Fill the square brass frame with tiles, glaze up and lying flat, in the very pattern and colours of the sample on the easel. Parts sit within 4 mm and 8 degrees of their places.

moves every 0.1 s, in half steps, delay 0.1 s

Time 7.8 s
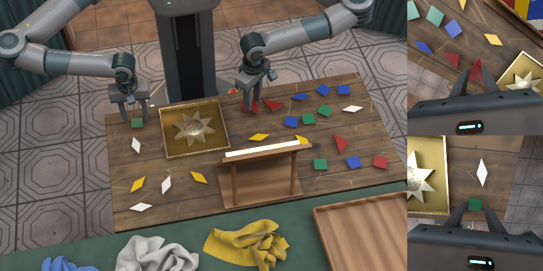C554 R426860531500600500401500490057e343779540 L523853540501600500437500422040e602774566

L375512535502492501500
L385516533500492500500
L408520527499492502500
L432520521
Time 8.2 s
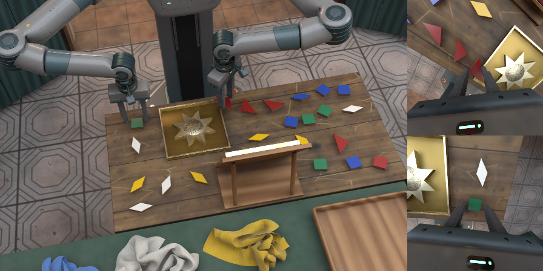C554 R426860530500600500401500490057e343779540 L501855545501600500441501419040e584778553

R502498501 L463516513
hold
hold
hold
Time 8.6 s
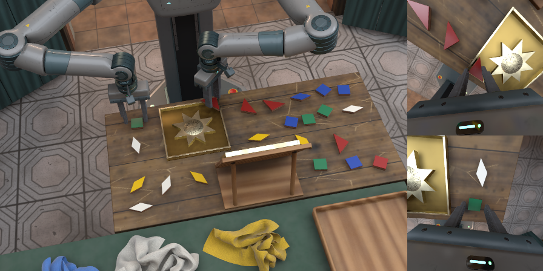C554 R425860530500600500401500490057e343779540 L492858548501600500443500418040e576781549

hold
hold
L503498503
L505500504
hold
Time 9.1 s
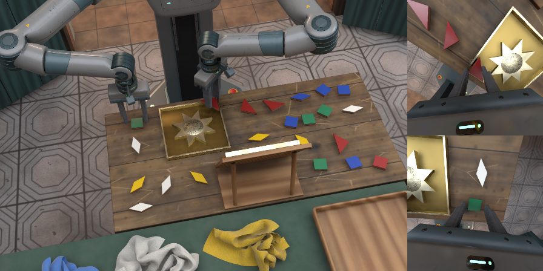C554 R425860530500600500401500490057e343779540 L492858548500600500443500418040e576781549

hold
L502498501
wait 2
L500506503
L502516504500498500500
L502520507
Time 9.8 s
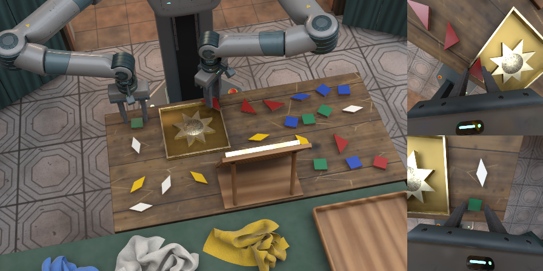C554 R425860530500600500401500490057e343779540 L492858548500600500443500418040e577781549

L505516507
L505508507
hold
hold
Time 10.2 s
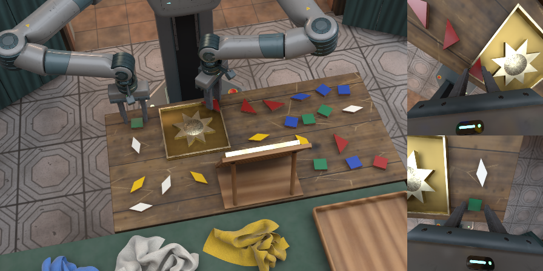C554 R425860530500600500401500490057e343779540 L493861548500600500444500417040e577784549

hold
L503500503500500500517
hold
hold
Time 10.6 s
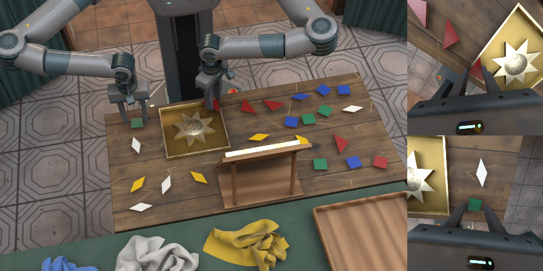C554 R425860530500600500401500490057e343779540 L493861549500600500443500418056e577784549

hold
L506496500500498500500
L535480490500492500500e530478515
L569464480500484500500
L603460469500480500500
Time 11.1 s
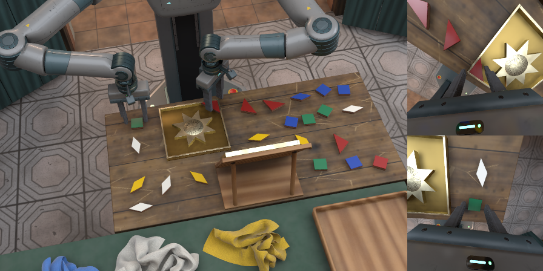C554 R425860530500600500401500490057e343779540 L494861548500600500444500417057e578783550

L621468467500480500500
L628478462500482500500
L630484462500482500500
L629490460500482500500
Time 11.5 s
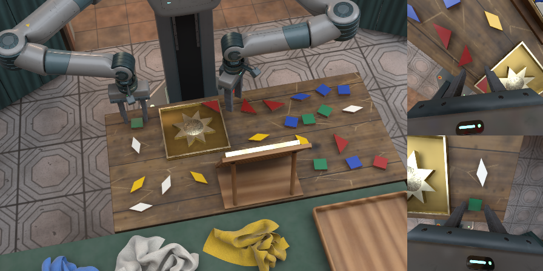C554 R426860530500600500401500490057e343779540 L513855542500600500454500411057e595778560

L630494462500484500500e580486579
L630500459498484499500
L629506460498484499500
L623516463500484497500
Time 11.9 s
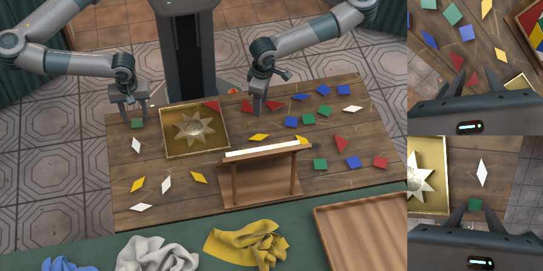C554 R426860530500600500401500490057e343779540 L535854535499600500463500407057e610775574

L612522467501484498500
L587526475498488499500
L562526482498490499500
L533518492
